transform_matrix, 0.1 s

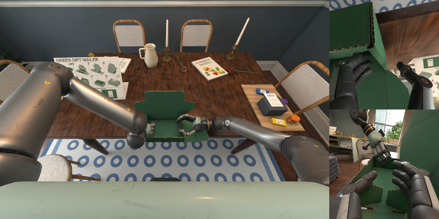R 464 -89 849, -5 100 1, 98 4 22, 35, tips 0 -26 144, 23 28 146, 0 27 146, -23 26 146. L 479 117 839, 69 0 -73, 18 97 17, 59, tips 0 39 145, 23 -38 146, 0 -37 147, -23 -38 147. Base. Head 0 55. Camera 125 -1 1498, 57 0 -82, 0 -100 0
right matrix: -0.217 0.975 -0.047 0.464 -0.017 0.045 0.999 -0.089 0.976 0.217 0.006 0.849; gripper: 0.035; thumb: 0.000 -0.026 0.144; index: 0.023 0.028 0.146; middle: 0.000 0.027 0.146; ring: -0.023 0.026 0.146
left matrix: -0.706 0.177 0.686 0.479 0.246 0.969 0.003 0.117 -0.664 0.171 -0.728 0.839; gripper: 0.059; thumb: 0.000 0.039 0.145; index: 0.023 -0.038 0.146; middle: 0.000 -0.037 0.147; ring: -0.023 -0.038 0.147
base: 0.000 0.000 0.000
head: 0.001 0.959

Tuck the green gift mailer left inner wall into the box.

right matrix: -0.204 0.978 -0.044 0.464 -0.017 0.041 0.999 -0.091 0.979 0.204 0.008 0.841; gripper: 0.038; thumb: 0.000 -0.029 0.145; index: 0.023 0.027 0.146; ring: -0.023 0.027 0.146
left matrix: -0.777 0.164 0.608 0.479 0.218 0.976 0.016 0.115 -0.591 0.145 -0.794 0.836; gripper: 0.060; thumb: 0.000 0.040 0.145; index: 0.023 -0.039 0.146; middle: 0.000 -0.038 0.147
head: 0.002 0.959
